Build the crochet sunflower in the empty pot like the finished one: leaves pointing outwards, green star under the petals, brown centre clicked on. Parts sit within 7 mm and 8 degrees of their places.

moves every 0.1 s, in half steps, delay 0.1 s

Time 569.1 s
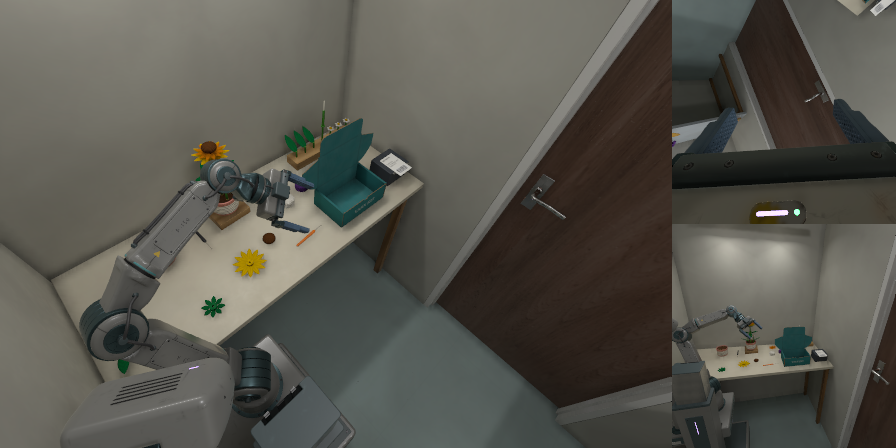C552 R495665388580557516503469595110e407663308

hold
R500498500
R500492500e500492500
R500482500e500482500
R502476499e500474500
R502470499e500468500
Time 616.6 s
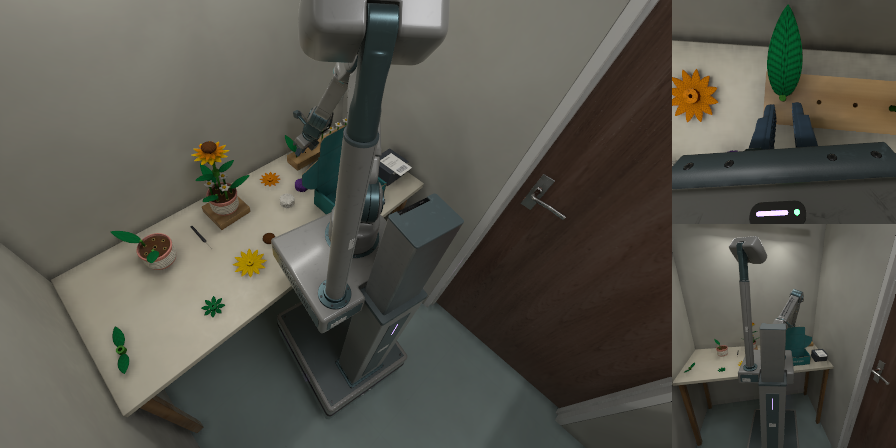C552 R477737522467591524559500581018e526607474

R489526510500502500500
R494516506
hold
R499500498
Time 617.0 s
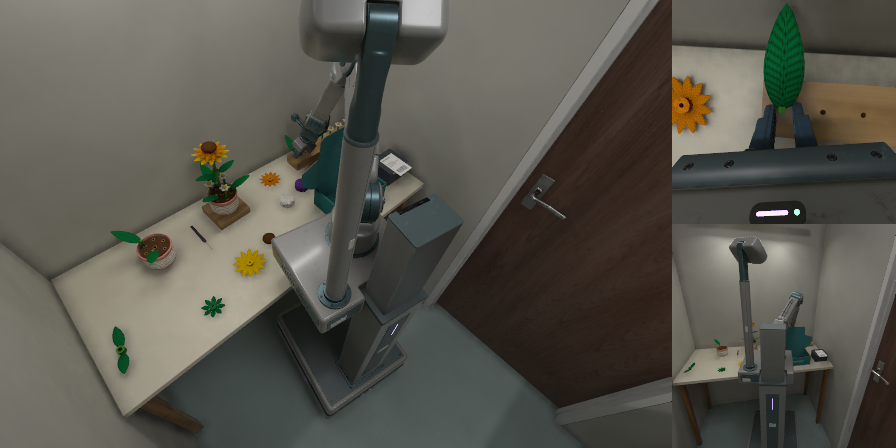C552 R475742524467591524560501580018e524611477

hold
R500500500500500500489
R499500498
hold
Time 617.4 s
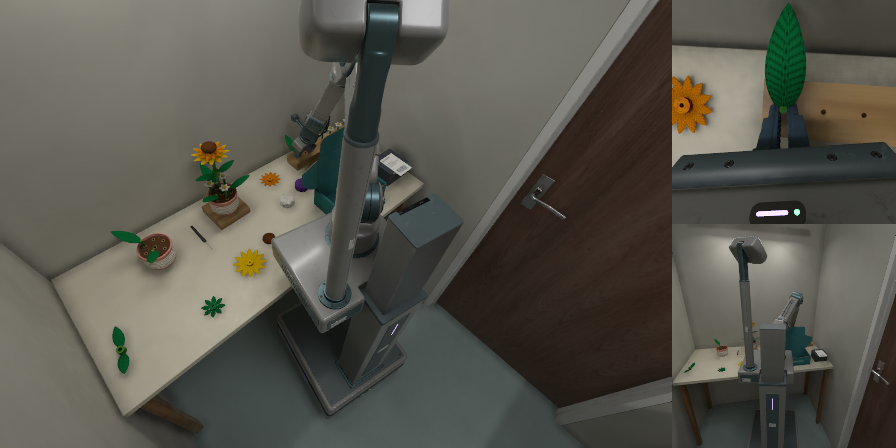C552 R475742524467591524560501580007e524611477

R499500498500500500497
hold
R502494499501500502500
R502486499503500503500
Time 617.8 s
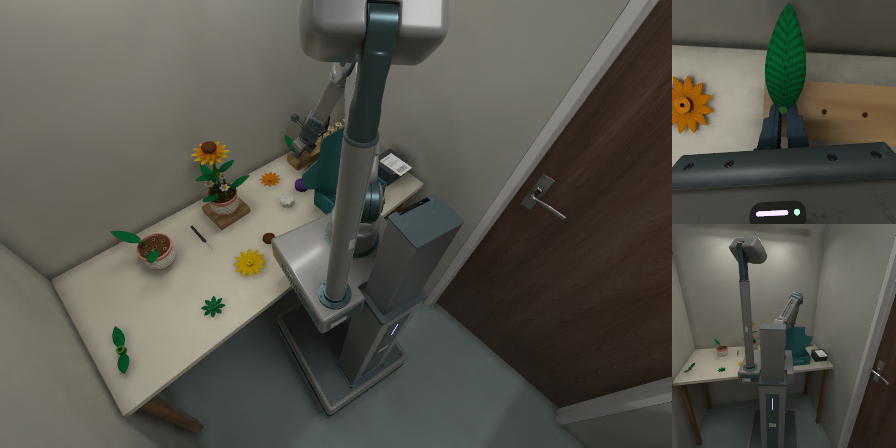C552 R475742523467591524560500580007e524611477

R502474499
R500464500
R497458499
R499462498
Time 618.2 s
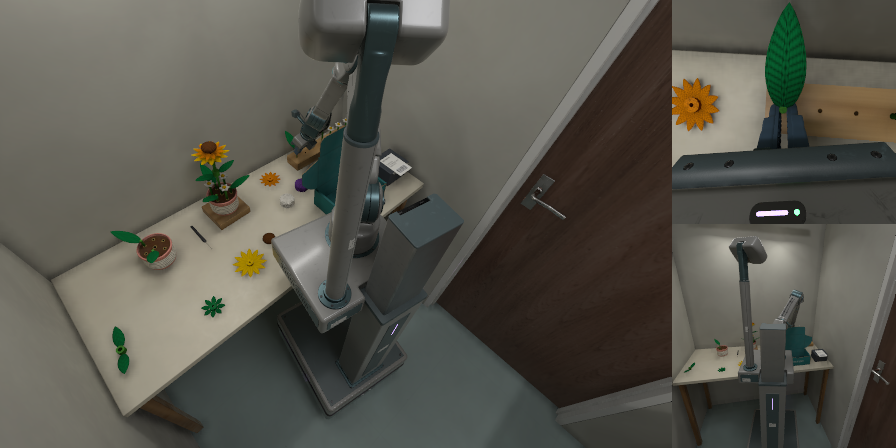C552 R475735523466591525560500580007e526608475

R500476500
hold
hold
R500500500
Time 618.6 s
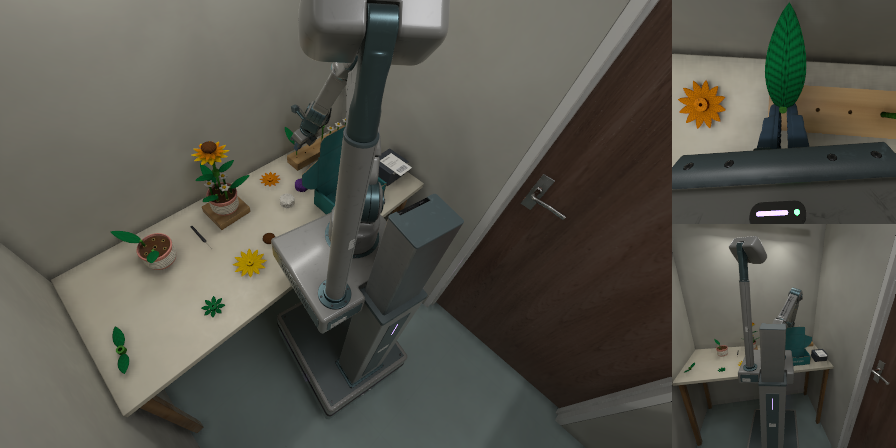C552 R475731523466591525560500580007e524604471

R500496500
R499474498
R498450494500504500500
R489432476497508499500
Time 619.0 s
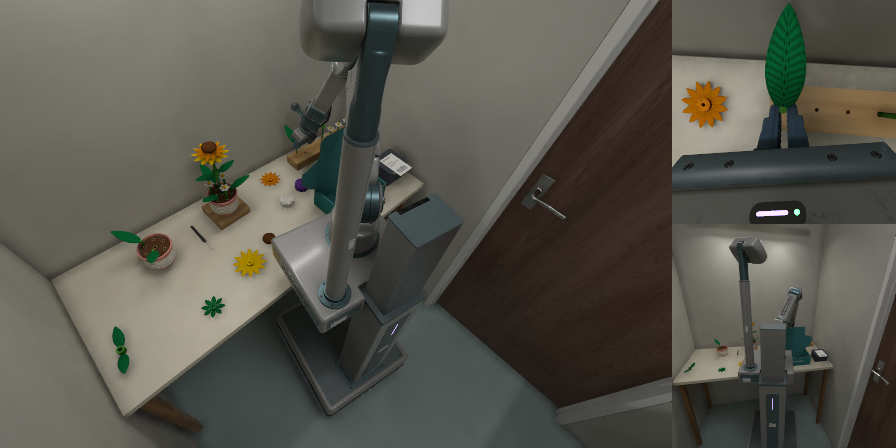C552 R475728523466591525560500580007e524602470

R480422456496512495500
R469416437495516493500
R462416422494518494500
R459422415494518494500
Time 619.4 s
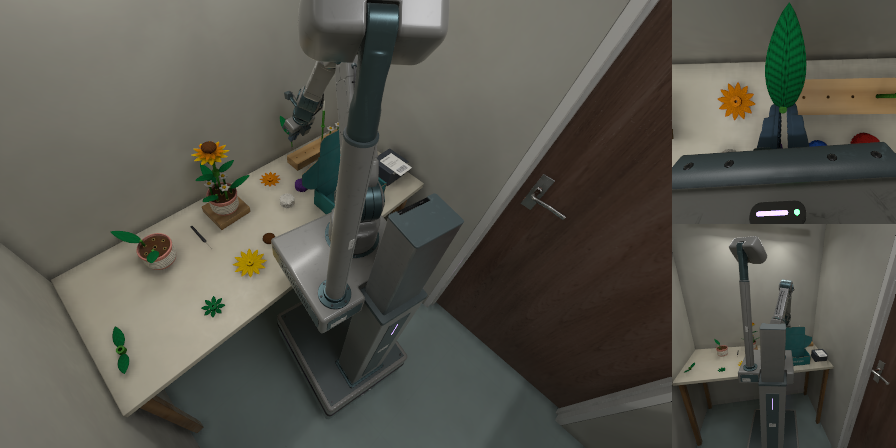C552 R470711512472592526568500573007e514588453

R458428411494518494500
R456432407494518494500
R456434405494518494500
R456438405494516496500
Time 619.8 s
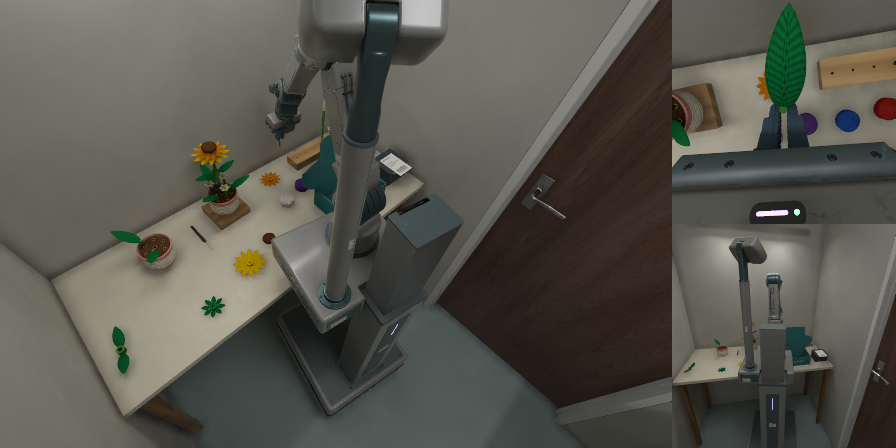C552 R461695493479594525577500564007e504578427

R455442403494516496500
R452444400495518498500
R451446397497520497500
R450452395497520499500
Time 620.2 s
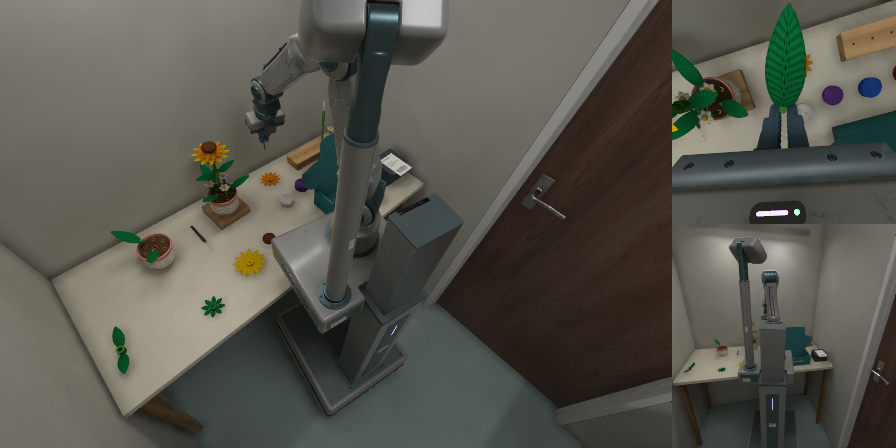C552 R451683472484596524585500553007e509573410

R448458395500520500500
R445466394501522502500
R440472392503522501500
R437484393505524502500
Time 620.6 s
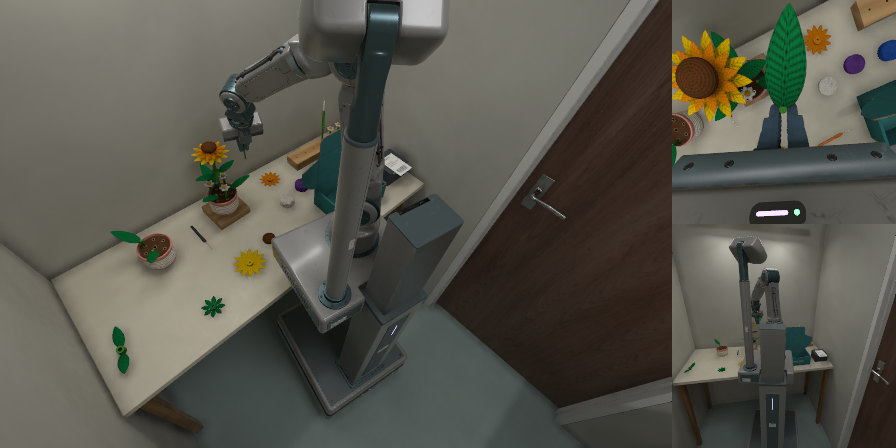C552 R440674449488596527592500540007e515571404

R432494397505526502500
R425510403507528502500
R419524410508530504500
R414538420508532504500
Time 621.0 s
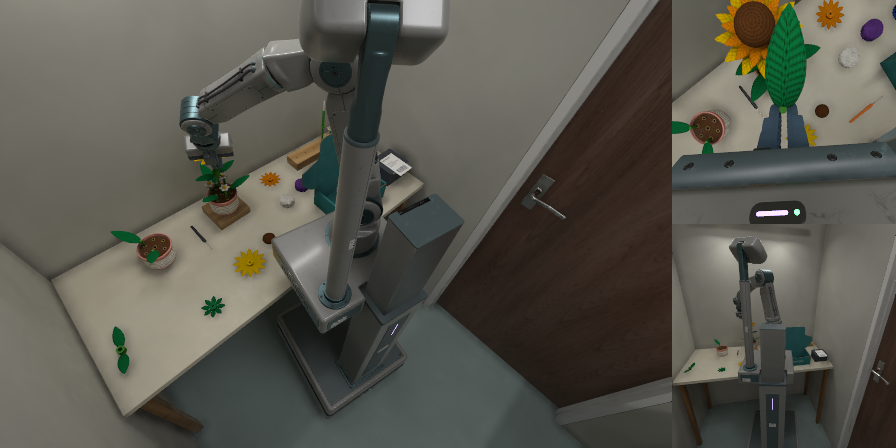C552 R424674427493594534598499521007e506573400

R412548431507532502500
R408560444506532500500e381558451
R407566452506532500500
R409572458504532501500
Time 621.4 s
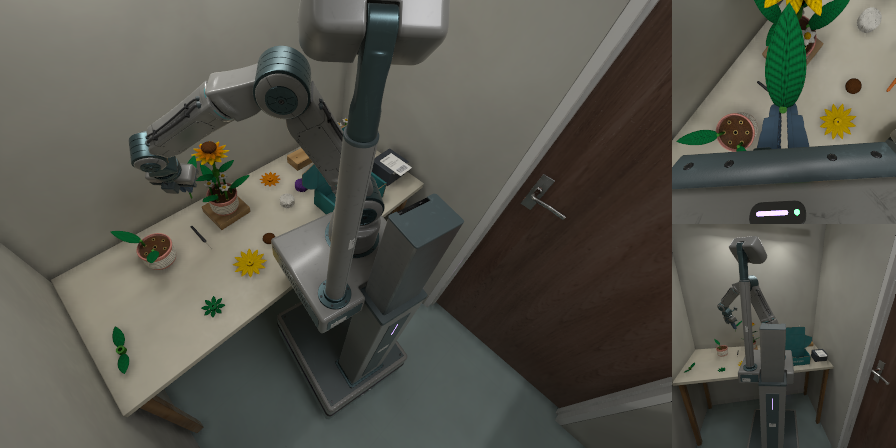C552 R405685413502592540600499497007e482582391

R410576466504532501500
R412582472504530501500
R415586475503530501500
R429586480503528501500
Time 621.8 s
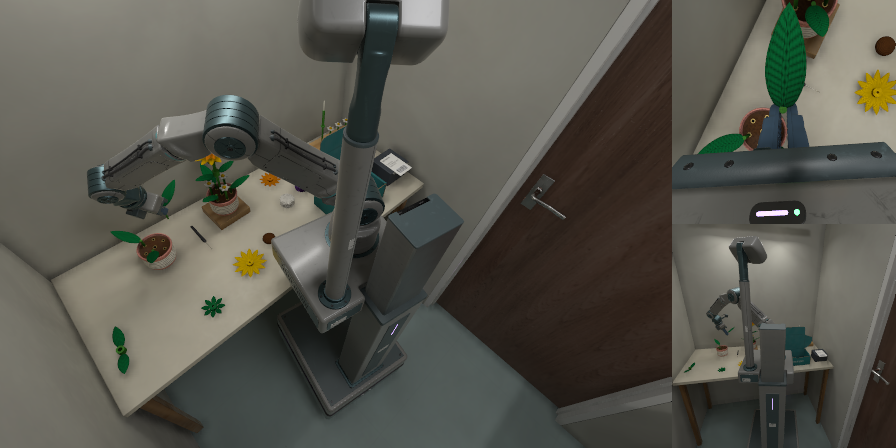C552 R385702405512590541596499474007e458603383

R447584487503524501500
R470572494501516502500
R490554501
R499538504
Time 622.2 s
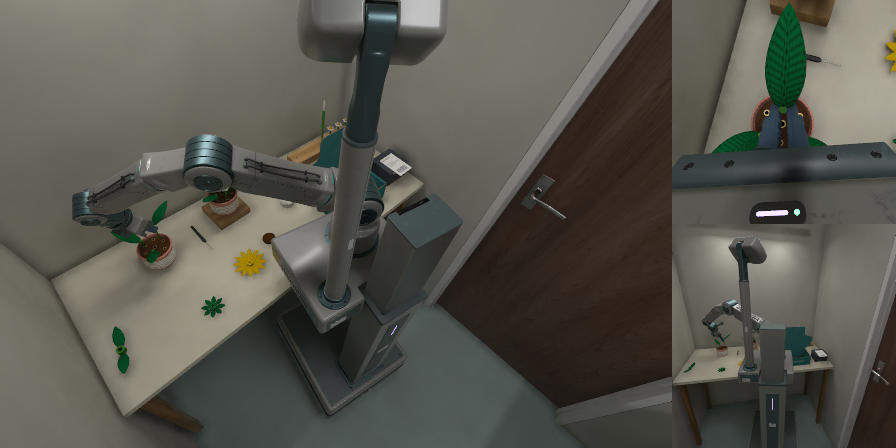C552 R376719403518590540591500459007e443624381

R501528502
R500516500
R500506500500500500500
hold
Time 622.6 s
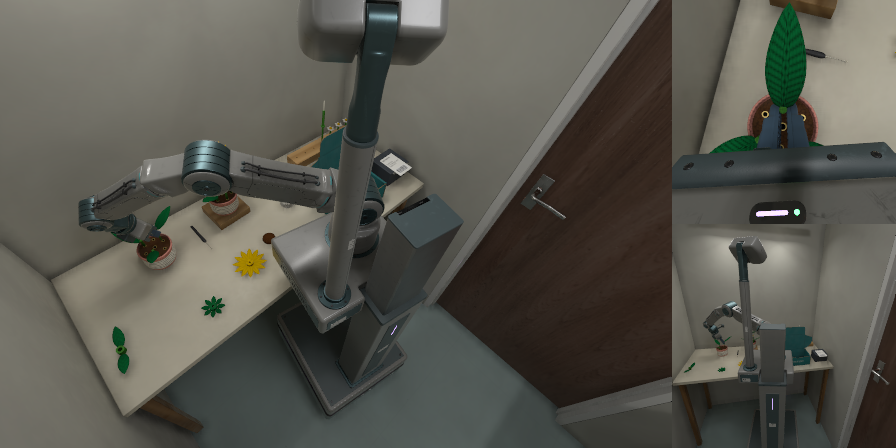C552 R376724403518590540591500459007e442628381

hold
R501504502
R501510502498500501500
R501510504
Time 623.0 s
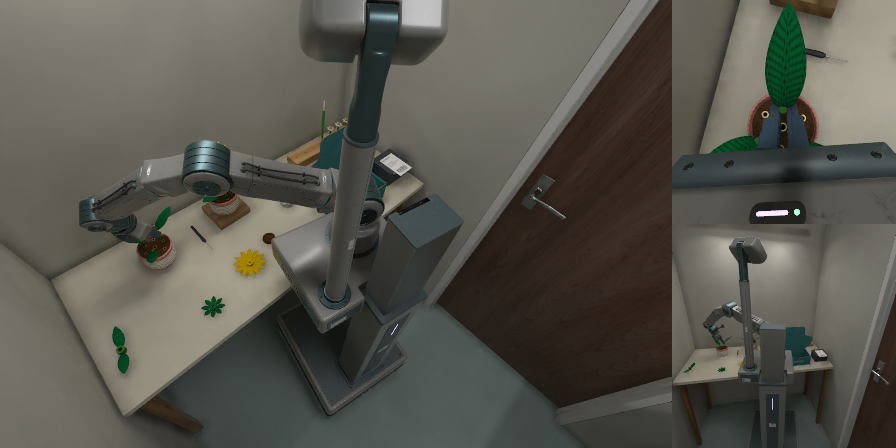C552 R376725403518590540591500459007e442628381

R501506504
R503504503
R503504503
R501504502
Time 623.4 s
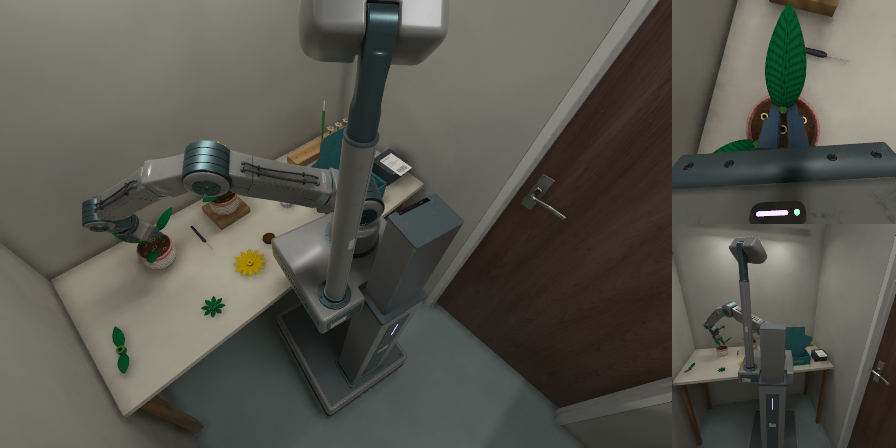C552 R376727404518590539591500459007e441628382

R500506500
hold
hold
hold
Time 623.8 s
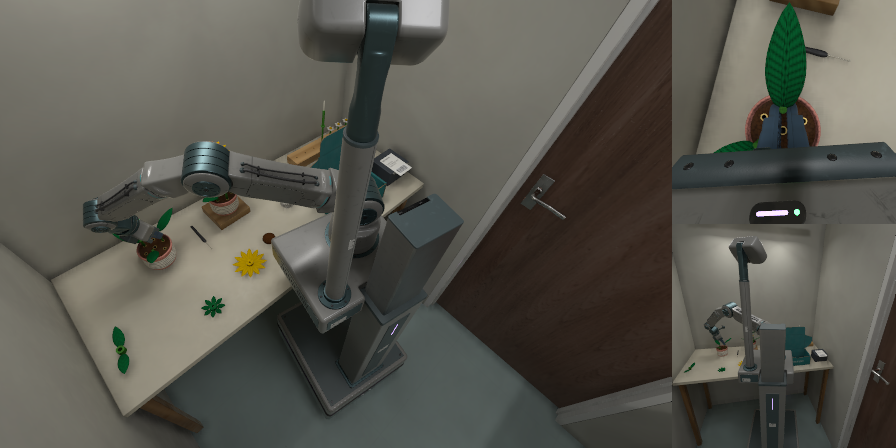C552 R376727404518590539591500459007e441629382

R500512500
R500524500
R500528500
R500524500498500501500
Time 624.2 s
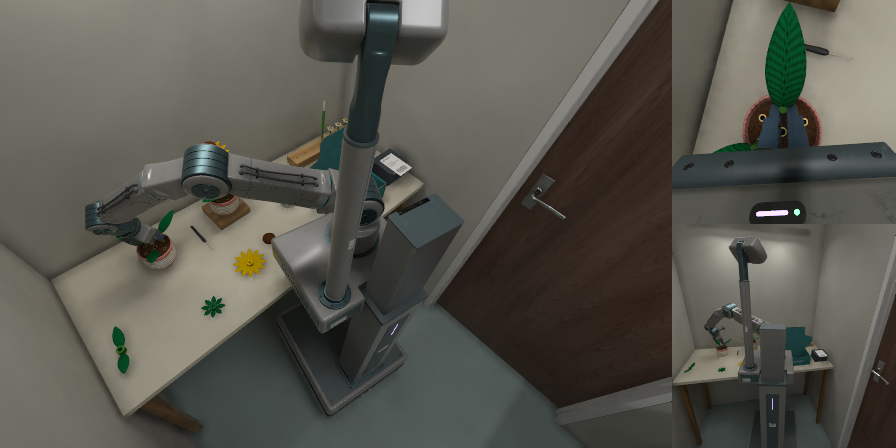C552 R376731404518590539591500459007e440631381

R501516502495500504500
R503510501491500505500
R503504501
hold
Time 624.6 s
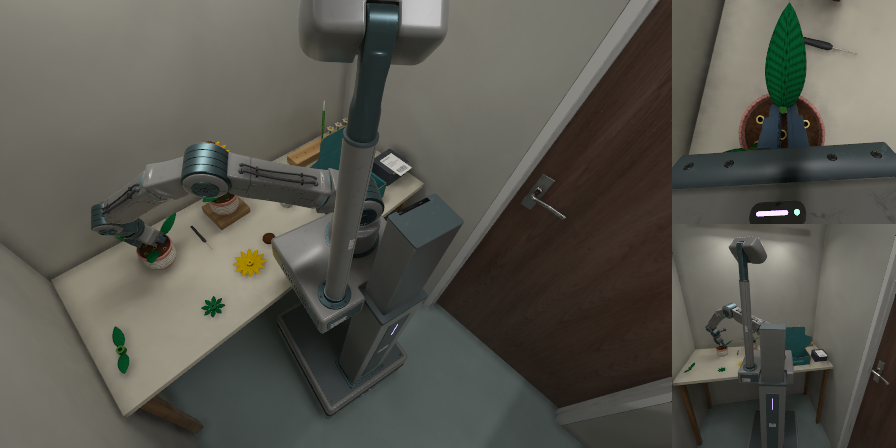C552 R376734404516592536591501459007e440631383

hold
hold
hold
hold
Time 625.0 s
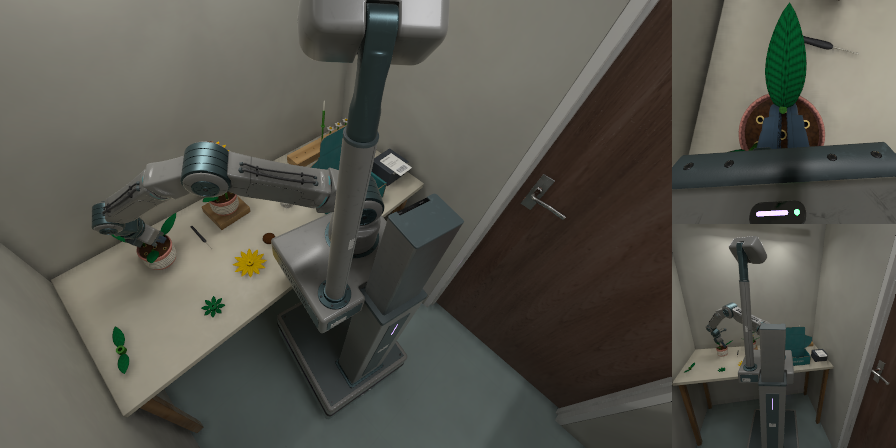C552 R376734404515592536591501459007e440631383

R500500500500502500512
hold
hold
hold
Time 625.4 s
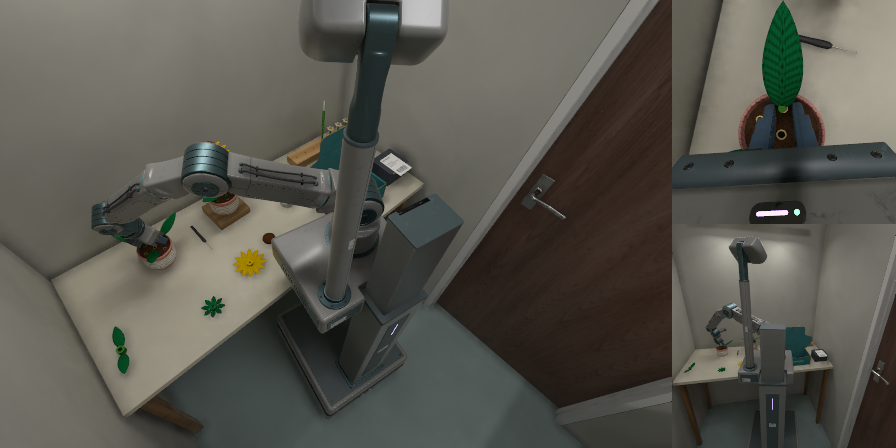C552 R376734404516592536591501458019e440631383

R499488496
R495470487
R493454479500496500500
R495446479500492500500
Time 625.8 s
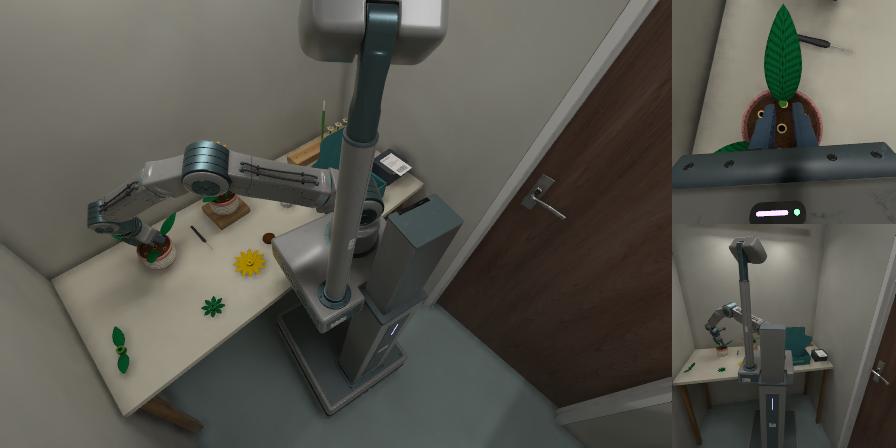C552 R375730402516592536591501458019e441630383

R514438491498480501500
R545430512494462502500
R571428532492450501500
R586434546492446501500
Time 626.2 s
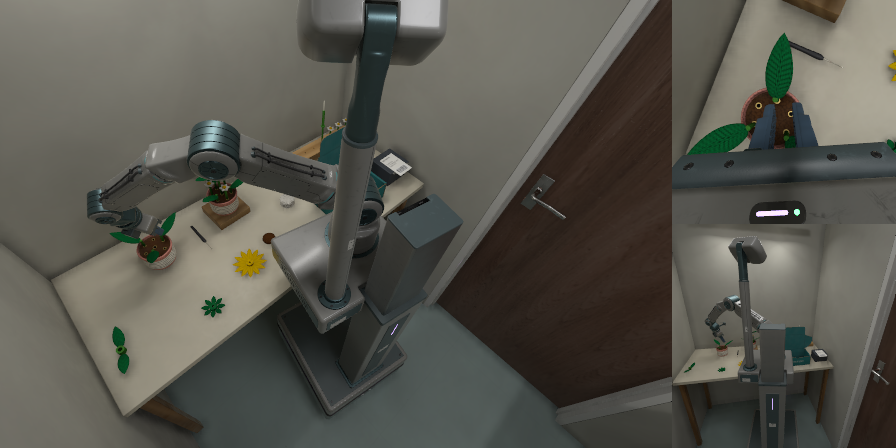C552 R381716402507593536598501478019e448616382

R590442551491446499500
R593444554491448499500
R597446557490452497500
R597450559492456496500
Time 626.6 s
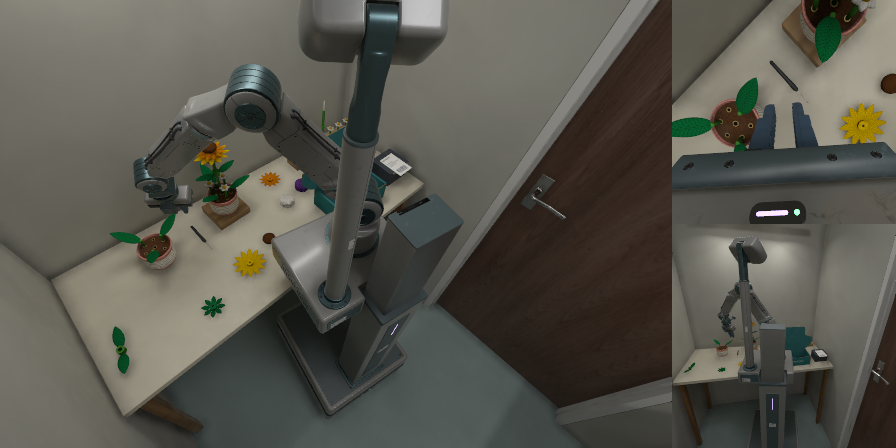C552 R400703413493595529598501518019e468592392

R595452560492460496500
R594452560492464494500
R595452564492468494500
R594454567494472494500
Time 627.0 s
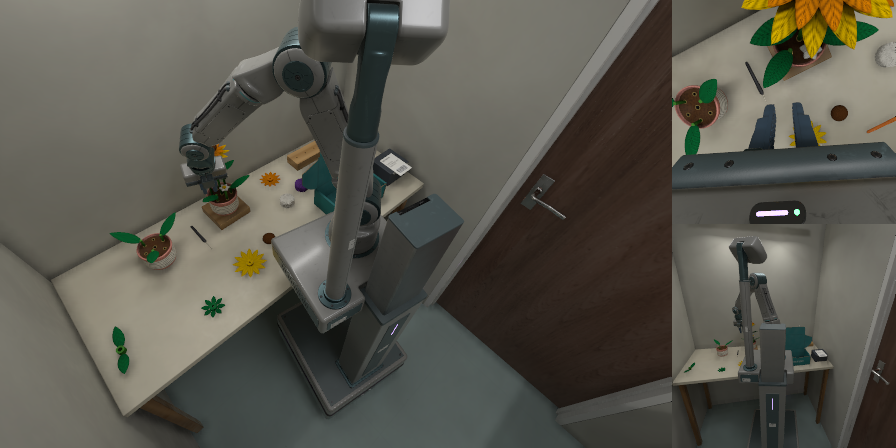C552 R421693426488597521589501546019e490578403

R592454567494476494500
R591452570494480494500
R589454572494486494500
R588456575496490495500
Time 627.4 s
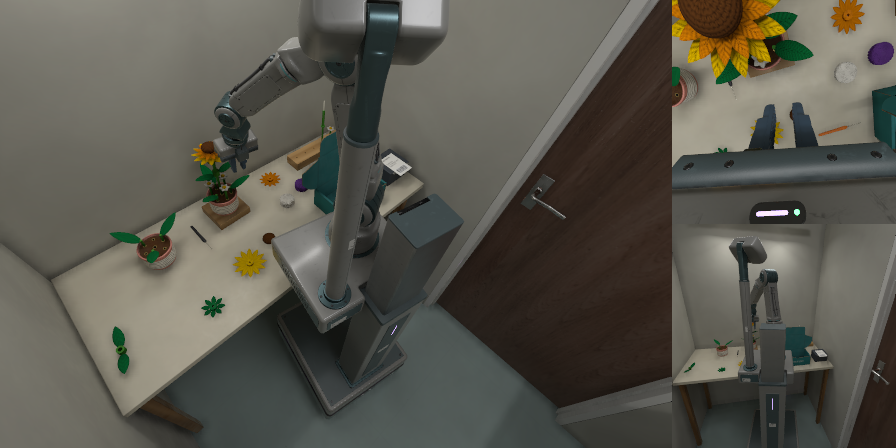C552 R441682441488598515580501560019e511572405

R588458579496496495500
R588460581
R585464584497502497500
R584470587497506499500
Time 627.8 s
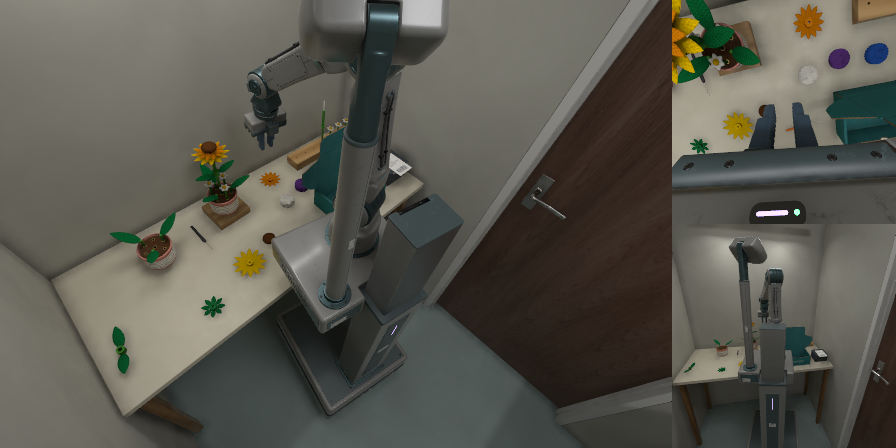C552 R460673458490599511578501562019e523571403

R583476590499508498500
R583482591501508497500
R584488593502508499500
R583498596505506502500
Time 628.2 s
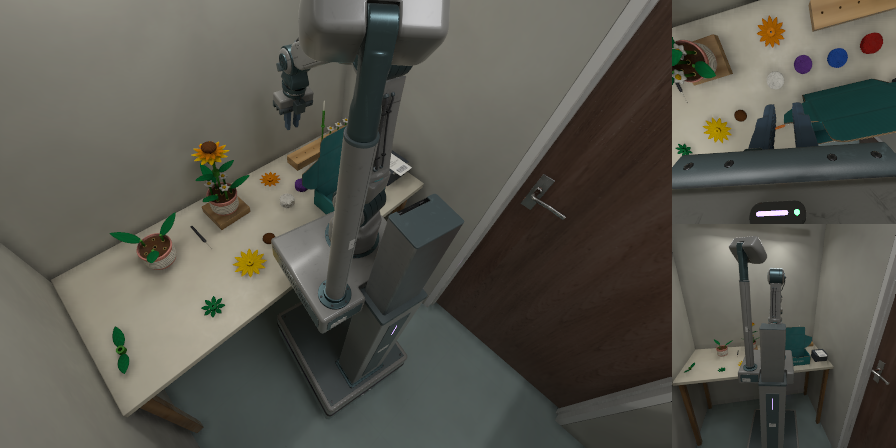C552 R478669477492599511582501558019e525571404

R581506597507504502500
R578514595508504504500
R576526594508500506500
R574534595510496505500
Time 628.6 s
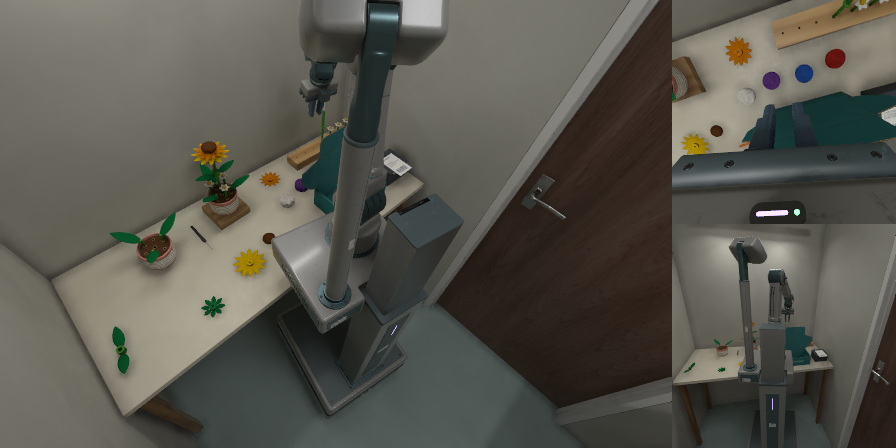C552 R495671498489598515583501555019e521572412

R571542594513492506500
R571550592513488508500
R567556589512486509500
R563560588512484509500
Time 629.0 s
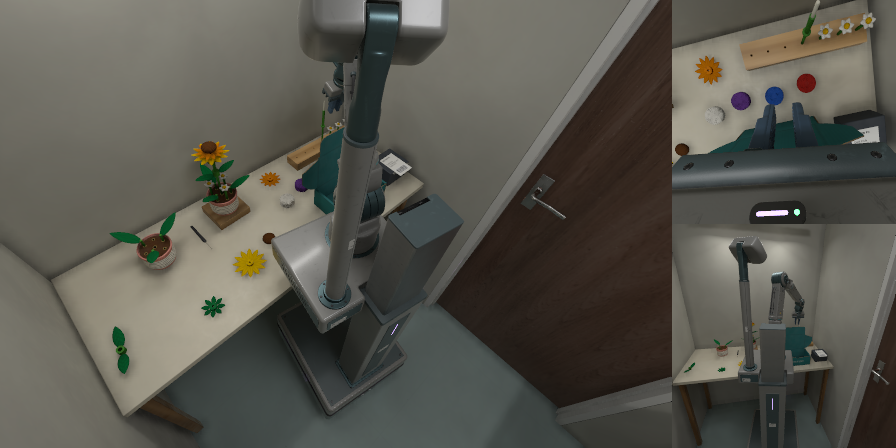C552 R511680518483596522579500561019e516576428

R556566586514482510500
R553572583515480512500
R548578581513478512500
R541582581513478512500
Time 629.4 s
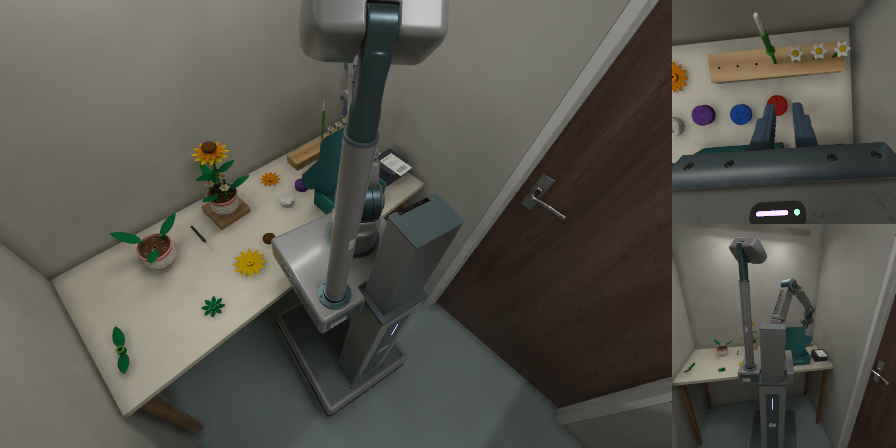C552 R524695536472592527570500571019e522585450

R530588578513478512500
R520594574510476511500
R506594566508478510500e541594579
R490586555507482508500e525586563
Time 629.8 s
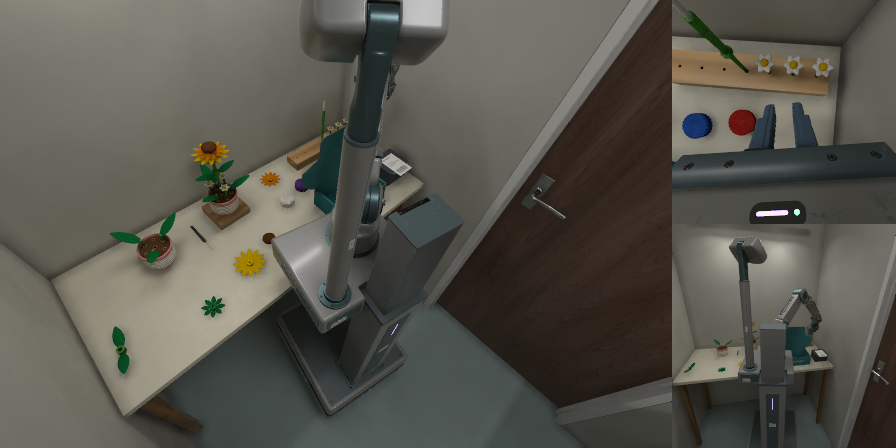C552 R531715552460587528557500582019e535603470

R475570538505488507500
R473552525501494504500
R475536513
R480526509
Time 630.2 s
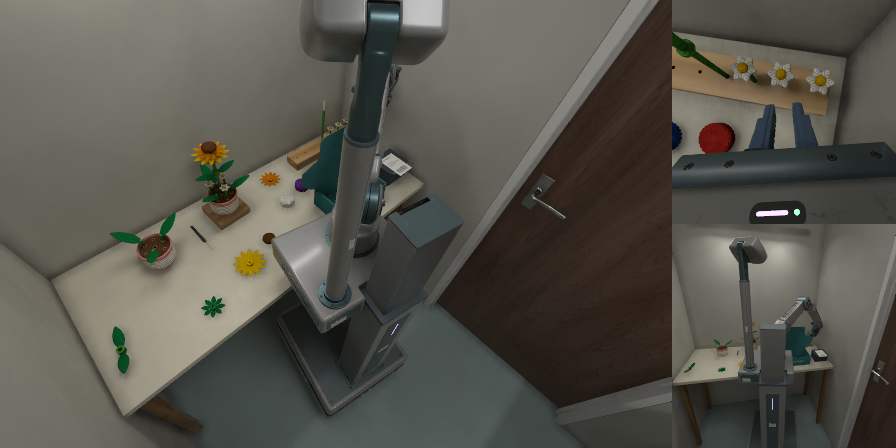C552 R527729560454585527551501586019e538618481

R485516505
R492506503
hold
hold
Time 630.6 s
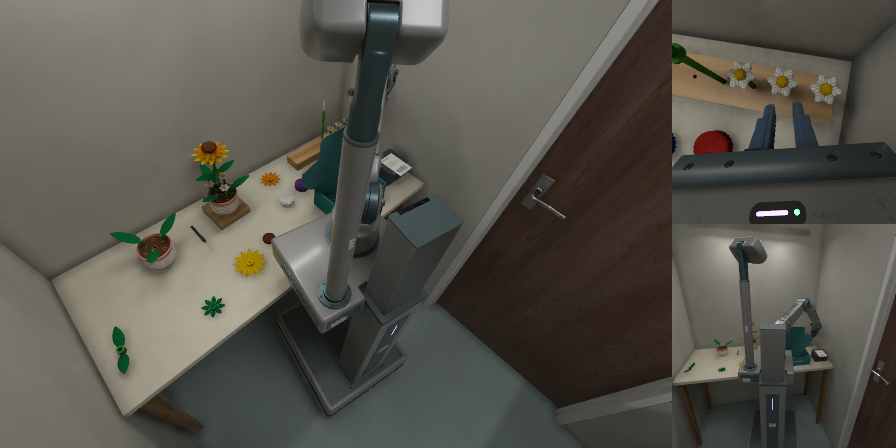C552 R524731561455585527551500586019e538621483

R493512505
R486524509
R482530510500498500500
R482526510
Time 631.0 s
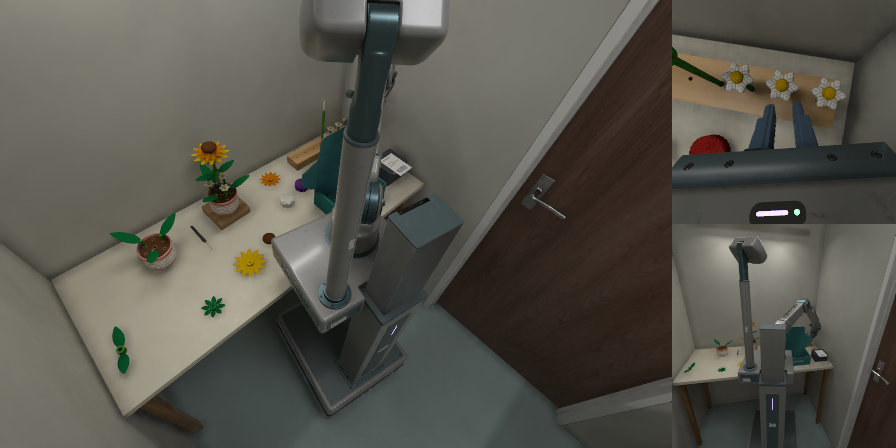C552 R523735562455585527551500586019e537623484

R482528510
R482526510
R489518506
hold
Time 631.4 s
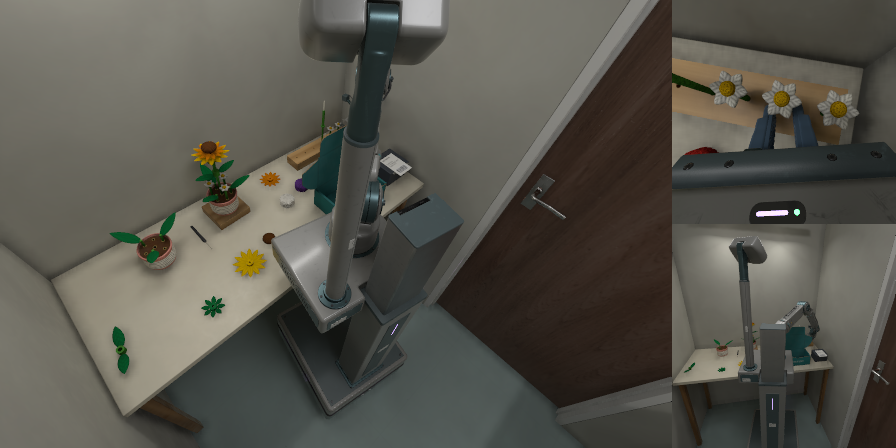C552 R519741565454585526550501586019e536629487

hold
hold
R500500500502500499488
hold
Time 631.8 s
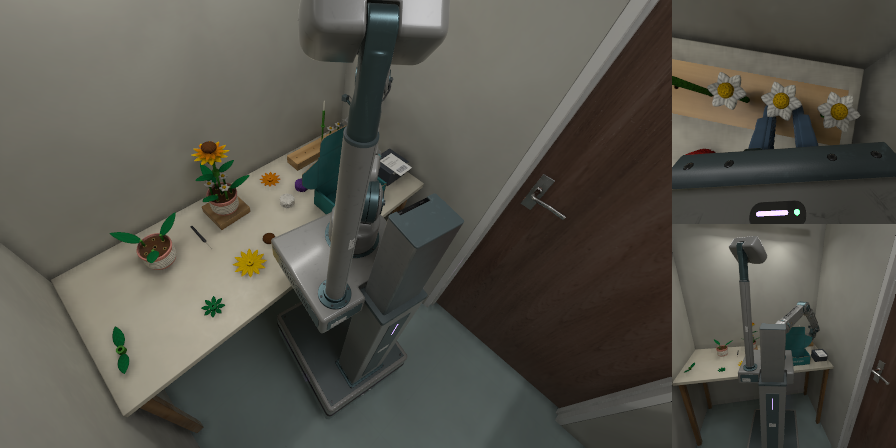C552 R519741565454585527551500586019e536629487

hold
hold
R500496500
R500476500498500501497
R500456500500500500505
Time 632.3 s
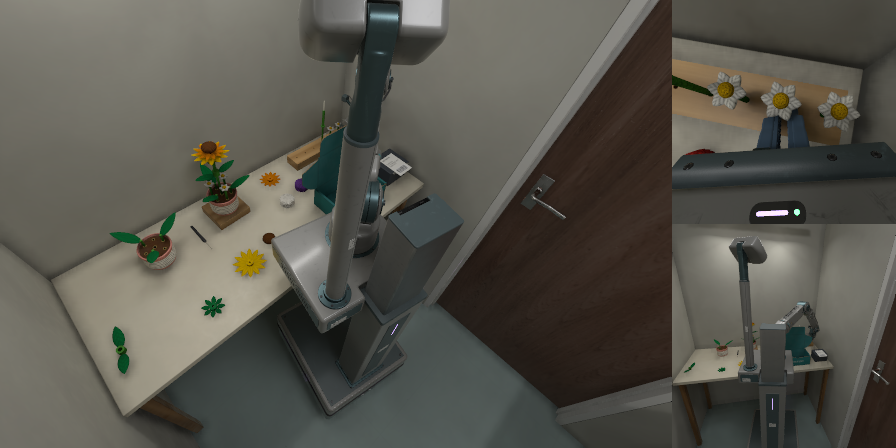C552 R519740565455585527551499586007e536629487

R500444500500500500500
R499442498
R499430496500502500500
R497416492500504500500e478442468
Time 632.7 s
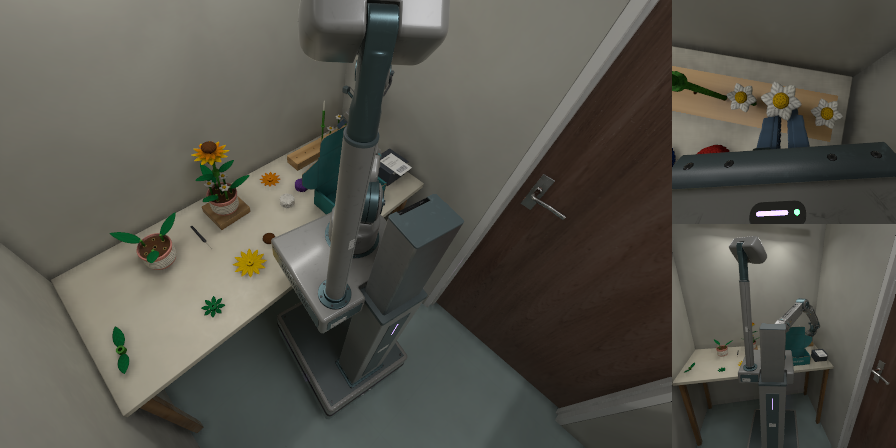C552 R519730565454585527551500586007e535622483

R492398477497508497500
R482390462496512495500
R476396443495518493500
R472408427493522492500
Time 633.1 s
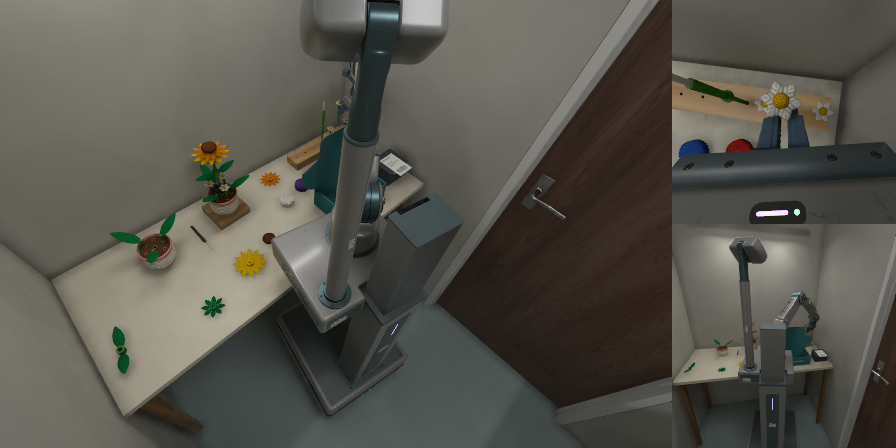C552 R517709560458586529556500583007e529606474

R463422413493522492500
R458432405493522492500
R455444397491520493500
R452454396491520493500
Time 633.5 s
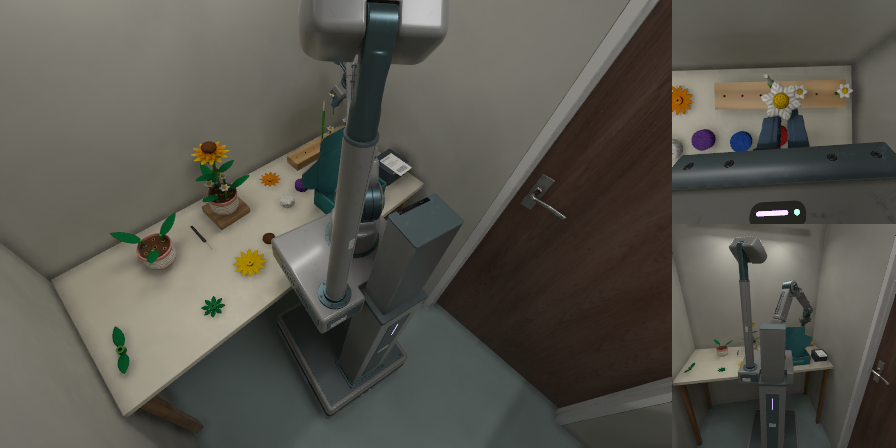C552 R510691542468589531569499573007e519588453

R449462393491518493500
R446466390492514494500
R446470390494512496500
R444474390494510496500
